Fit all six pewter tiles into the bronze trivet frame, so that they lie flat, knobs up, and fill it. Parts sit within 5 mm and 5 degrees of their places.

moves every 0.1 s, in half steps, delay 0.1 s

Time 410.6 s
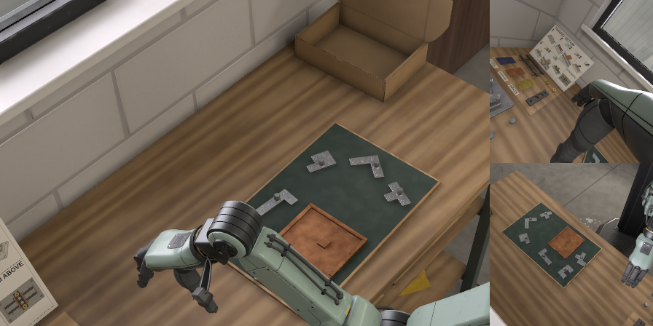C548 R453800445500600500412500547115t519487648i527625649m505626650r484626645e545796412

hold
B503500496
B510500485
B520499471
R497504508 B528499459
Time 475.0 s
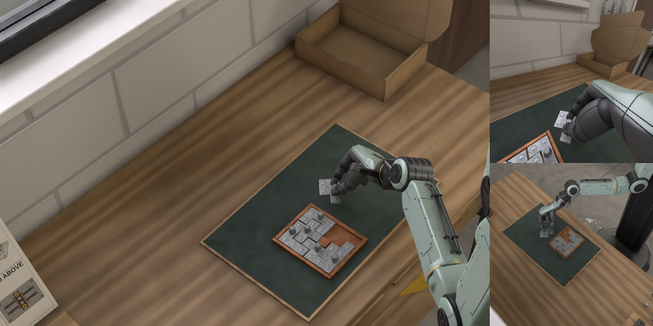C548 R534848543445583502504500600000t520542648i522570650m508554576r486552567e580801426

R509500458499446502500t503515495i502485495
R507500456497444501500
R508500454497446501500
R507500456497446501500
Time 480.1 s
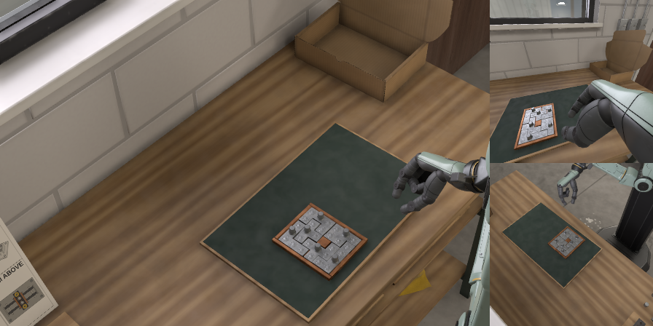C548 R565827514442580486474498597010t520535649i521578650m508552589r486549580e582802415

hold
hold
hold
hold
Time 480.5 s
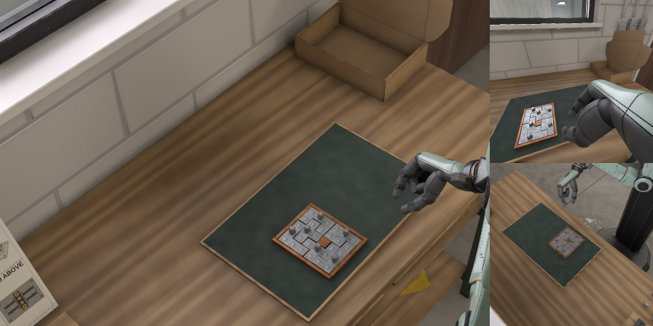C548 R565827514442580486474498597011t520535649i521578650m508552590r486549580e582802415

hold
hold
hold
hold
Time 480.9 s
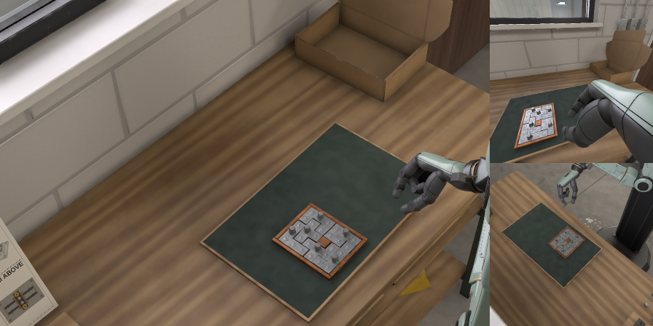C548 R565827514442580486474498597011t520535649i521578650m508552590r486549580e582802415

done
